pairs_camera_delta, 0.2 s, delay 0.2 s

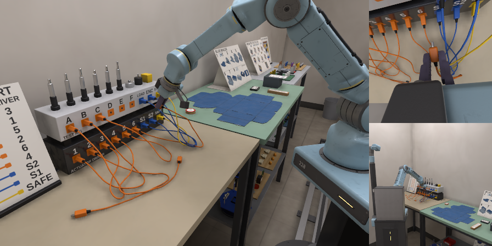R -93 -67 868, -44 68 59, 51 -35 79, 15. Base. Camera 1325, 1 -91 -41

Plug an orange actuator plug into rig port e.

position x=-78 y=+7 z=-41 rotation rx=+0.0 ry=+2.7 rz=+1.1 grip=-15 | base forward=+0 left=+0 turn_left=+0.0
